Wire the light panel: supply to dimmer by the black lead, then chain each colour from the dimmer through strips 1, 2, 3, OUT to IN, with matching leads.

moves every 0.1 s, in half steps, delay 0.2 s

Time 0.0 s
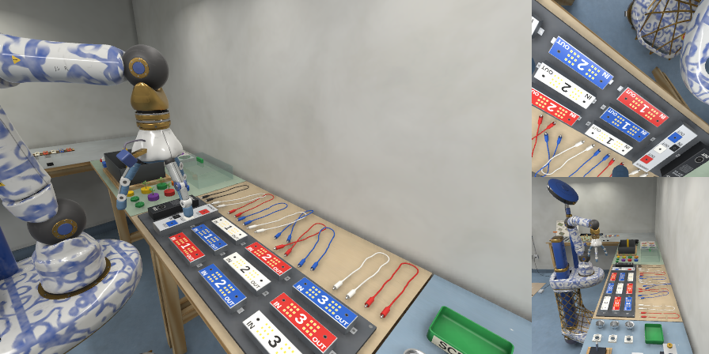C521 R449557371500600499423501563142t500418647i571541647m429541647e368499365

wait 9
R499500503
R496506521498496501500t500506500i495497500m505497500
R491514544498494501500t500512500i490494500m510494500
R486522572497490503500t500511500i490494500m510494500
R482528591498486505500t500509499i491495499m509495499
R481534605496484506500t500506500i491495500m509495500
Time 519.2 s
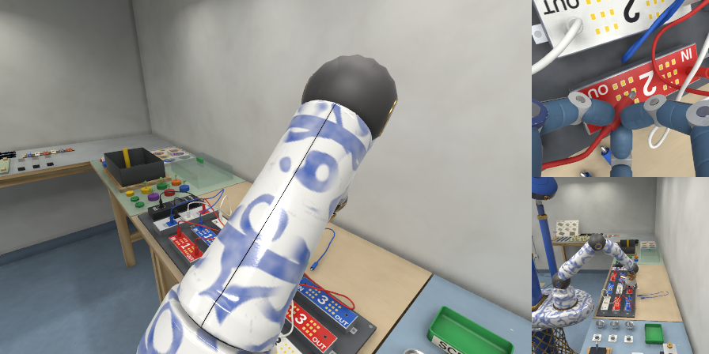C521 R514614396460588525508477597008t500486633i508505632m490507633e524503324

R497498499493498475500
R494494501489496461500
R493494499484494450500i499499500m504492495
R494494501483492442500
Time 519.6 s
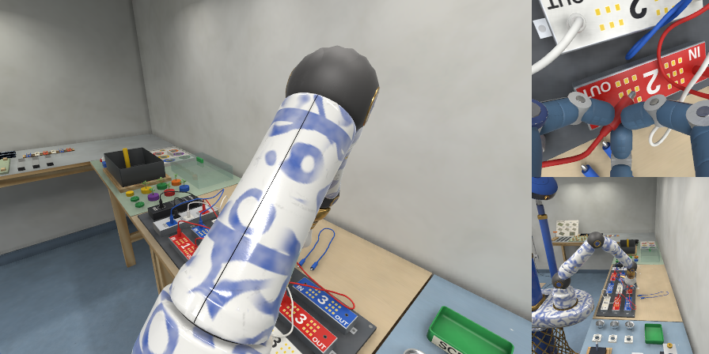C521 R514614396474594520503480598008t500486633i508505632m490507633e515499326

R492492501480492437500
R492492501479492435500
R494494501477492434500
R495496502477492434500
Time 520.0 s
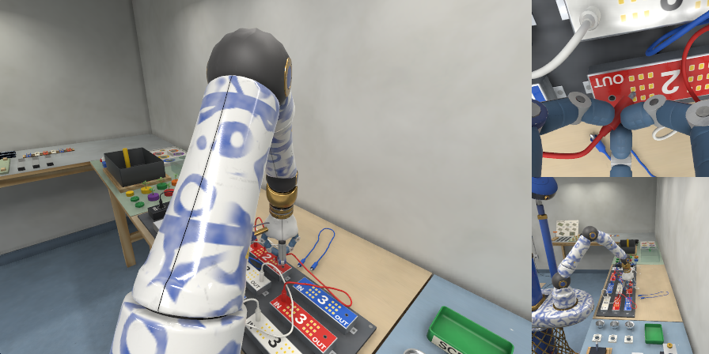C521 R514612396514599507492494600008t500486633i508505632m489507633e491496332

R496494502475492435500
R498498501477494440500
R501502502479496448500
R501506502485496461500
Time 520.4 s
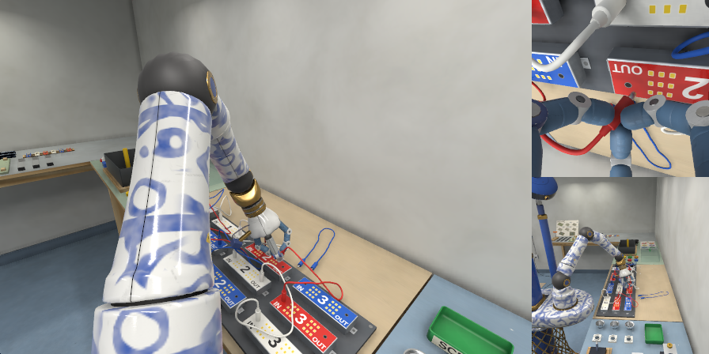C521 R514611396555583494489515598008t500486633i508505632m489507633e469505340

R502510499488498474500
R502508499
R502504499498500496500
R500500500
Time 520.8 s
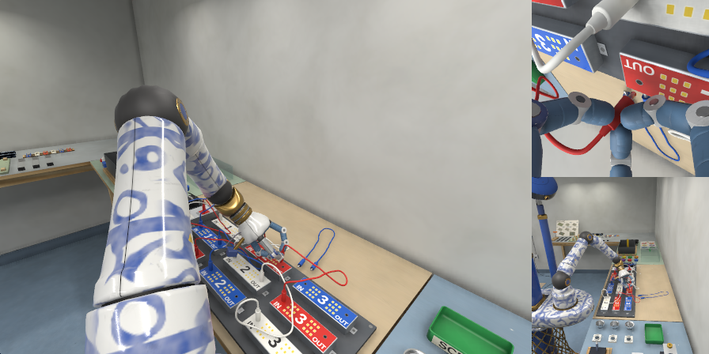C521 R515612397570571488491525596008t500486633i508505632m489507633e461513345

hold
Rt500506495i499498499m504493495
hold
hold
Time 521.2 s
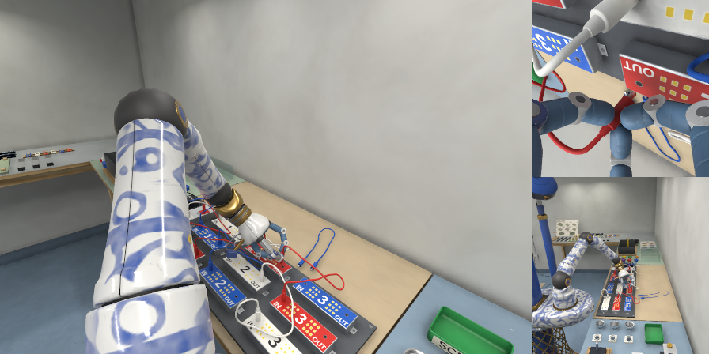C521 R515612397570570488491525596008t500486633i508505631m489507633e461513345

hold
R501506497500512500500
R503512497501524497500
R504514498499520498500t500506496i496498497m507496495
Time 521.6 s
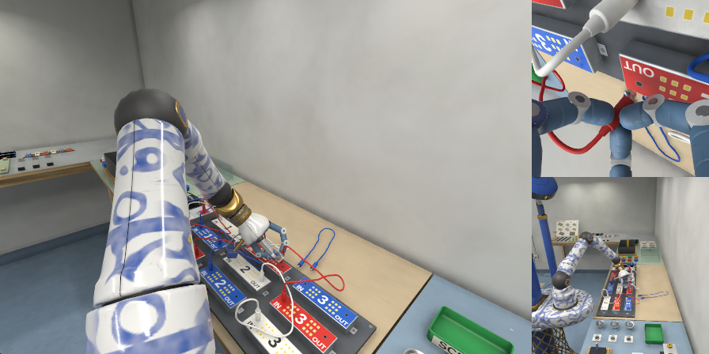C521 R515612396570570487494525597008t500486633i508504631m489507633e461514345

R504510500500508500500
R507508501
R508506503
R508506503
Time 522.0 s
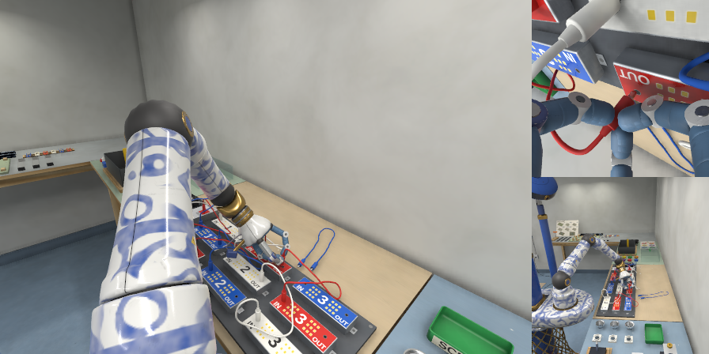C521 R516615396569570481502524597006t500486633i505502628m491508633e462517348

R505506502501500502500
R503506501502500505500
R498506501504500509500t500506497i500501502m504494496
R497504499506500513500t500505498i501501503m503494497
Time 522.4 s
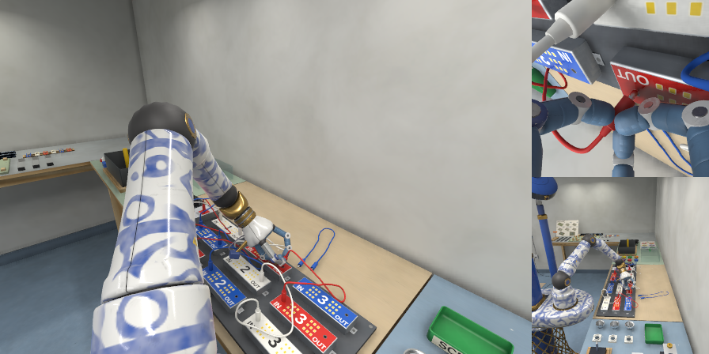C521 R517616397567572481502523597004t500486633i504501627m492509632e463517349

R497502499507500516500
R500500500506500513500
Rt500506497i501501502
hold
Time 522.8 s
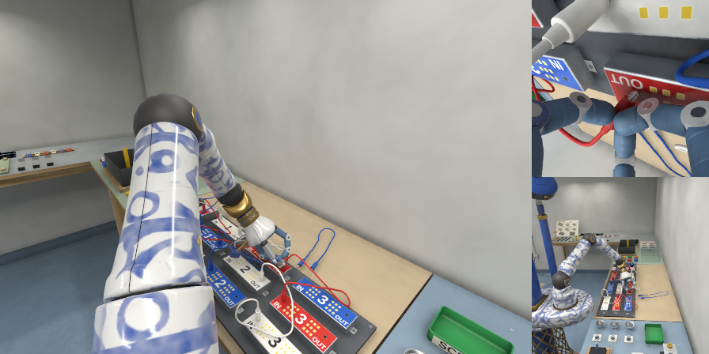C521 R516617397561578484500520598004t500486634i504502628m492509633e467514347

hold
R502498499506506508500
R502494499513512518500
R504490498520518530500
